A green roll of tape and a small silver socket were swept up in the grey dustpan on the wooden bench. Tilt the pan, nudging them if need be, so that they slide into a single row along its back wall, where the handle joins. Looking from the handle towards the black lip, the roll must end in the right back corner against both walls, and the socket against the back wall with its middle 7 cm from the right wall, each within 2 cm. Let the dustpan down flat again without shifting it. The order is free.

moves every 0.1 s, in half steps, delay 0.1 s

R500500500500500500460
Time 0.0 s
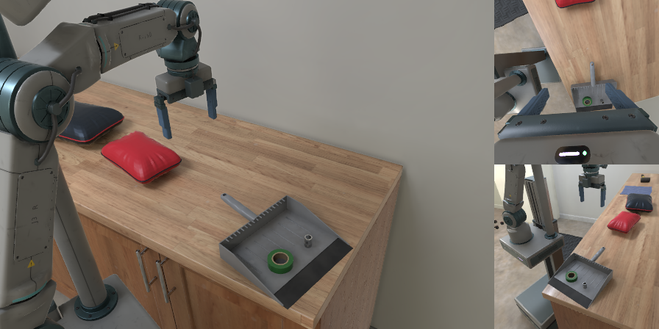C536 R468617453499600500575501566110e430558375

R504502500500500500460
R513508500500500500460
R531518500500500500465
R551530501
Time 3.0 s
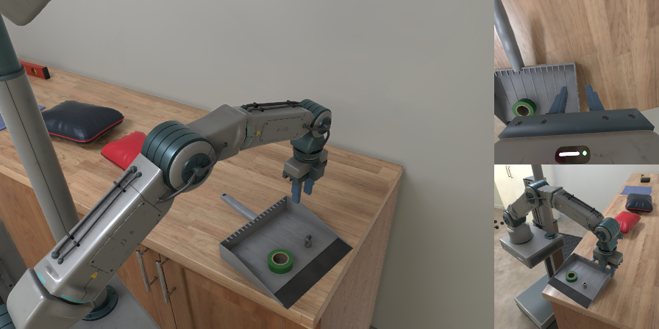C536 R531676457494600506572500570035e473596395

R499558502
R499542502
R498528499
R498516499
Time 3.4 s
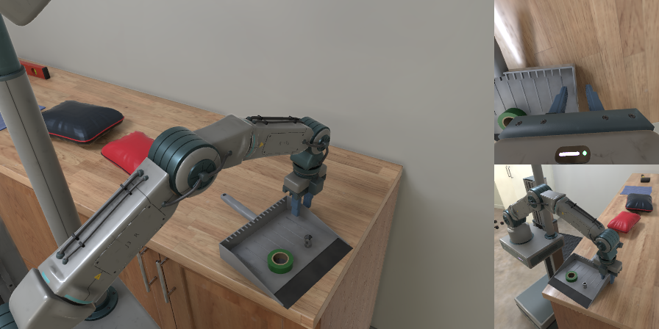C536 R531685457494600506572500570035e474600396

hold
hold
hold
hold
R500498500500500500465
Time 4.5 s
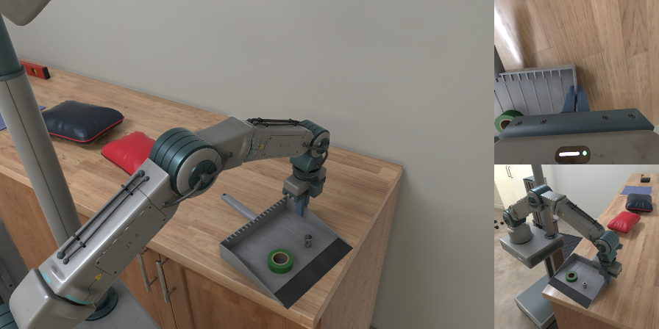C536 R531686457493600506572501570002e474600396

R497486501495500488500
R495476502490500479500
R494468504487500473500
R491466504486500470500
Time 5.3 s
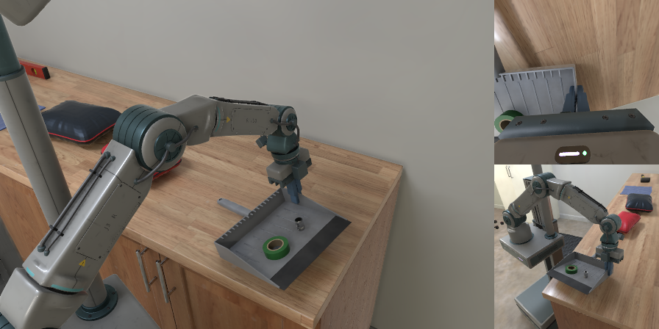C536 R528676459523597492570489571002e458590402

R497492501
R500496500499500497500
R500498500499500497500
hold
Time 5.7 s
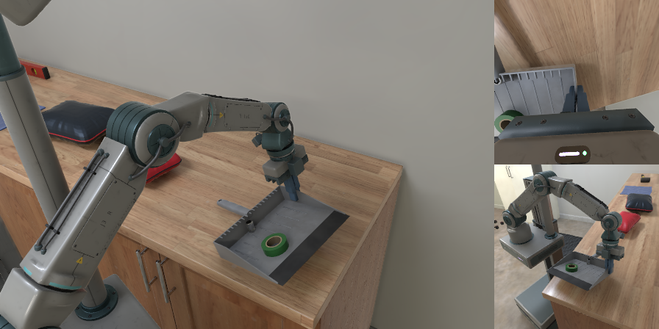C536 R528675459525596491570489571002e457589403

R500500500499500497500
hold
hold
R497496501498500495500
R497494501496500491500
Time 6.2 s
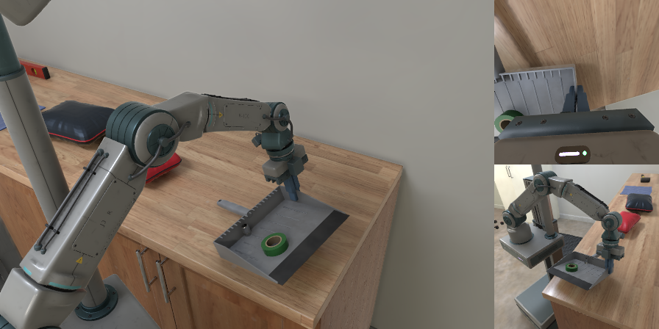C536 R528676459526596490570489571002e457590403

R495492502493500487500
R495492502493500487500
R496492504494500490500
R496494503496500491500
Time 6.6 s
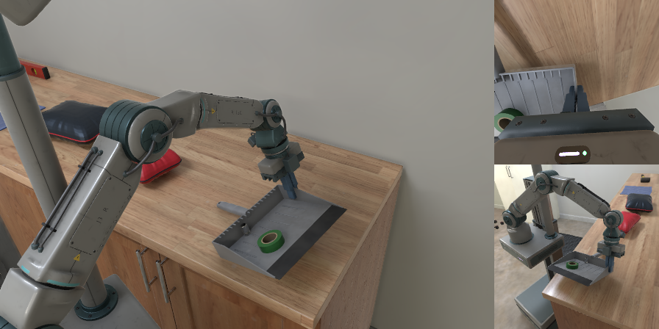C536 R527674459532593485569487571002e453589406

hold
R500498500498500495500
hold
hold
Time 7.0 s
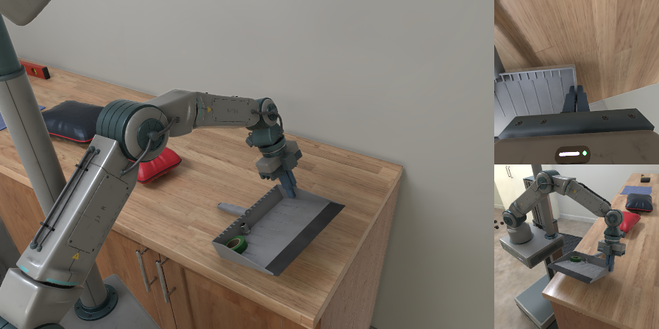C536 R526674460534592483569487571002e452590407

R498494499507498499500
R497486496513498500500
R497476492522496500500
R496472489529494501500
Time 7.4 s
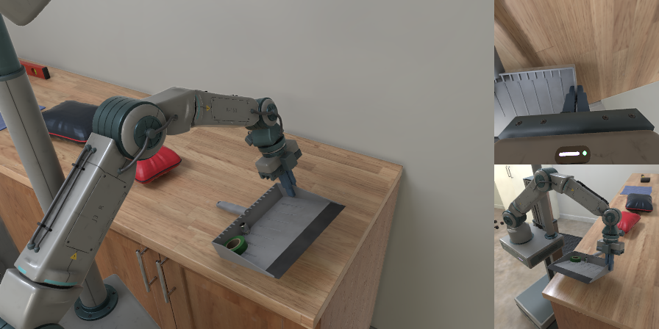C536 R526671459534594492568482571002e451585402

R497470487530494502500
R497472487528494503500
R497478487523496503500
R498482490518496500500
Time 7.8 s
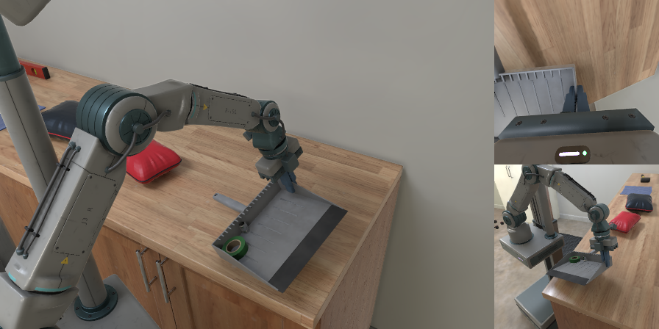C536 R525666457531594512566470569002e452575391

R499488493512498499500
R499492497507498499500
hold
hold
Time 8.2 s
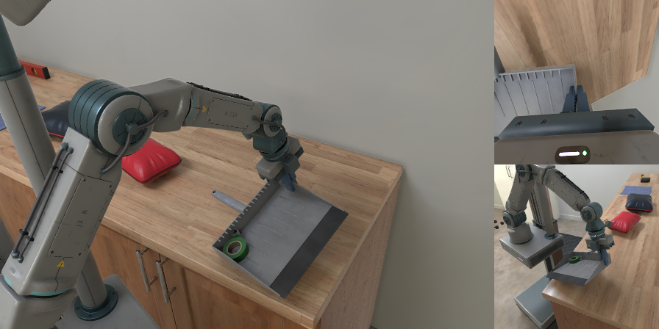C536 R525664456530594518565466568002e452573387

R504508500499500502500
R508518502496500507500
R514532503495500515500
R516542504495500520500
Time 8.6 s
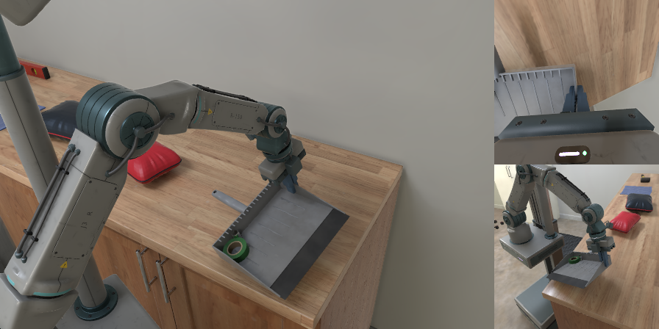C536 R526667456526595516567470568002e454574388

R516548504494500521500
R516552504493500523500
R513552504493500523500
R511550501494500521500
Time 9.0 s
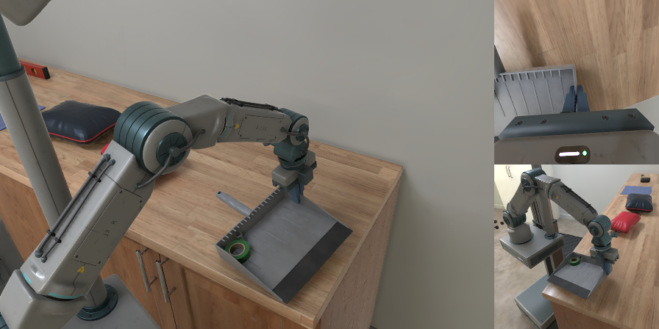C536 R529677457509599511570486569002e464585392

R506540501494500517500
R504532500496500513500
R504524502498500508500
R502516501497500505500
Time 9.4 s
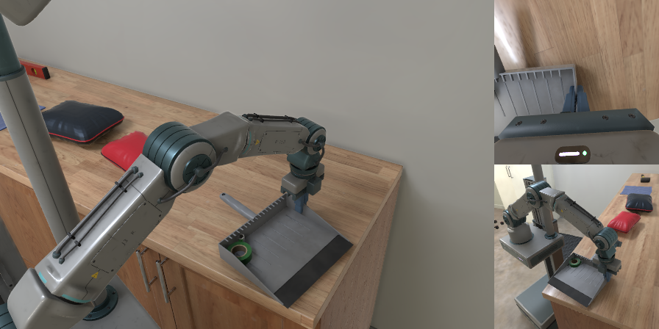C536 R531685457496600507572498570002e472596395

hold
R500502500
hold
hold
R500500500500500500533
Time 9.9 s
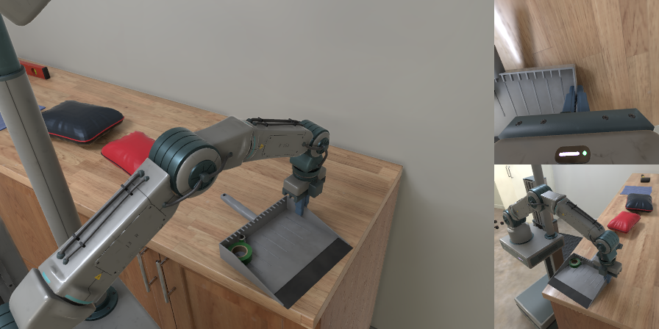C536 R531686457494600506572501570002e474600396

hold
hold
R500500500501500498500
R500498500
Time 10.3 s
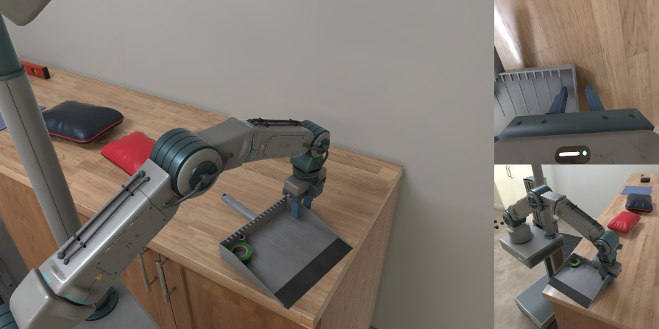C536 R531686457493600506571501570035e474600396

R500490500
R501478498
R501458498
R502440496
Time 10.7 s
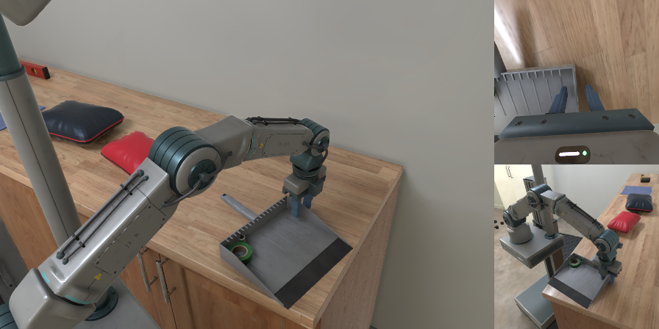C536 R531683457494600506571500570035e473598395

R502424496
R503418495
R503418495
R503424495
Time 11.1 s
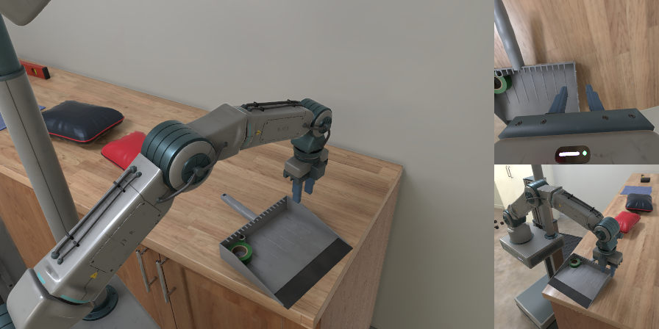C536 R531668457494600506571500570035e472594393

R502442496
R501462498
R500482500
hold
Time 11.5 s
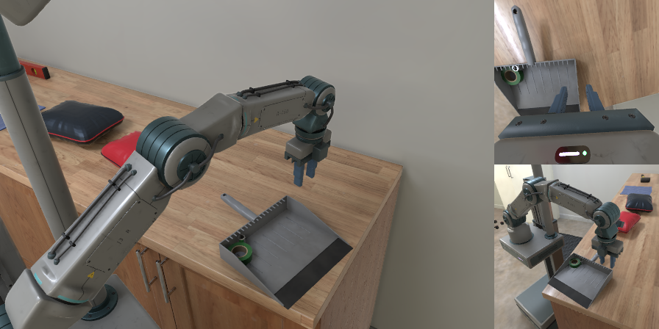C536 R532658456494600506571500570035e471592392

hold
hold
hold
hold
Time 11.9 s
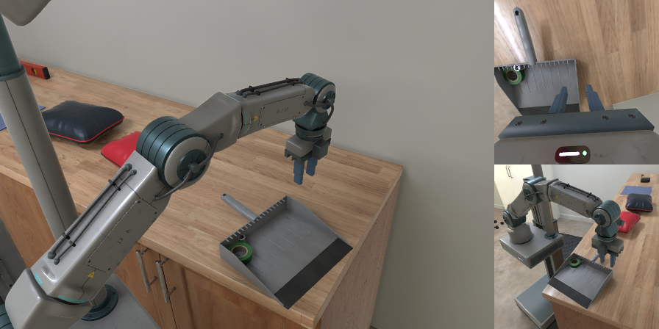C536 R532657456494600506571500570035e471592393

hold
hold
hold
hold
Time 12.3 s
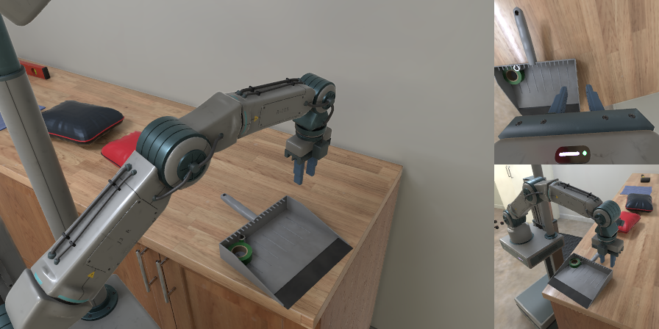C536 R532657456494600506571500570035e471592393

hold
hold
hold
hold
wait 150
done
